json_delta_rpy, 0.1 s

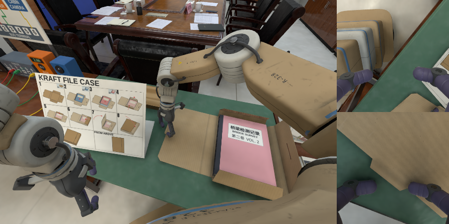R 440 -163 3, -12 12 -98, -99 -8 11, 39, tips 0 -29 130, 0 27 131. L 259 105 159, -1 -2 -100, 100 -1 -1, 52, tips 0 34 133, 0 -34 133. Base. Head -23 49. Camera 95 -31 562, 61 -26 -75, -39 -92 0

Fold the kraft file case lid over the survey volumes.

{"right": {"position": {"x": -1.4, "y": -1.3, "z": 0.2}, "rotation": {"roll": -0.3, "pitch": -0.1, "yaw": 0.0}}}
